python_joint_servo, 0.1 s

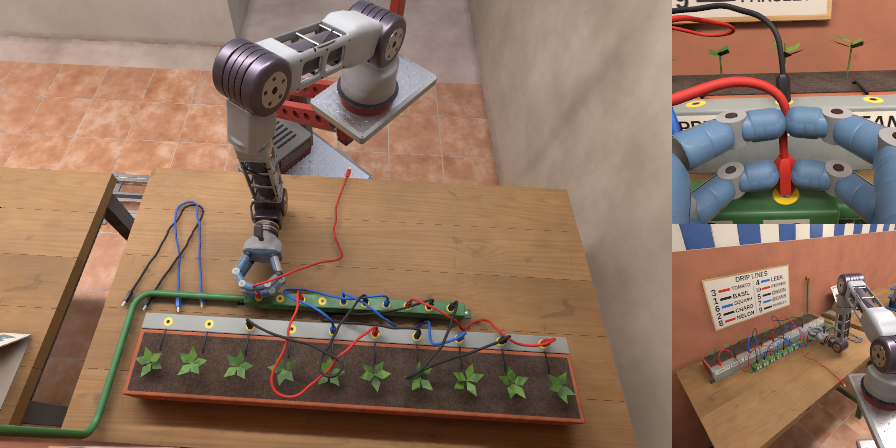R joints 83 66 117 -34 -93 89, 477 -615 74, 65 -76 1, -76 -65 0, 0, tips 19 -6 129, 18 8 131, -18 11 130, -18 -11 129. Torso joints 450. Base. Camera 810 -717 939, -33 36 -87, 72 69 1
arm.servo_j([1.451, 1.146, 2.039, -0.586, -1.621, 1.547])
arm.gripper.move(0.000)
arm.move_thumb(0.019, -0.006, 0.129)
arm.move_index(0.018, 0.008, 0.131)
arm.move_middle(-0.018, 0.011, 0.130)
arm.move_ring(-0.018, -0.011, 0.129)
torso.move(0.450)
base.move(0.000, 0.000, 0.000)

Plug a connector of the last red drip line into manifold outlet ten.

arm.servo_j([1.451, 1.172, 2.025, -0.586, -1.626, 1.541])
arm.move_thumb(0.018, 0.011, 0.116)
arm.move_index(0.018, -0.021, 0.107)
arm.move_middle(-0.018, -0.016, 0.109)
arm.move_ring(-0.018, 0.016, 0.109)
